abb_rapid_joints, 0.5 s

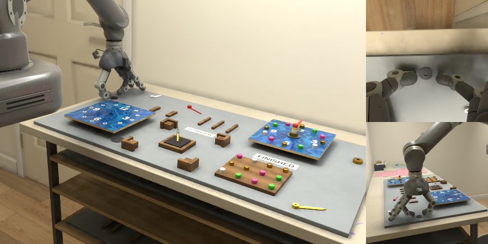R joints -34 72 -11 52 -5 66 4, 693 359 23, 0 0 -100, 100 3 0, 33, tips 0 -30 158, 30 123 158, 0 26 160, -30 123 158. Torso joints 821. Base. Camera -285 -695 487, 75 56 -36, 61 -79 6
MoveAbsJ [-34.5,72.4,-11.1,52.5,-4.8,65.7,4.3], vmax, fine, tool0;
g_MoveTo 32.6;
Set_thumb [0.0,-29.6,158.1];
Set_index [30.3,123.5,158.2];
Set_middle [0.0,26.3,159.7];
Set_ring [-30.3,123.5,158.2];
Set_torso [821.2];
Set_base [0.0,0.0,0.0];

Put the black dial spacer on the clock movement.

MoveAbsJ [-34.5,73.5,-11.2,51.9,-4.5,65.1,5.3], vmax, fine, tool0;
g_MoveTo 32.8;
Set_thumb [0.0,-29.3,158.0];
Set_index [30.3,125.4,156.8];
Set_middle [0.0,26.6,159.8];
Set_ring [-30.3,125.4,156.8];
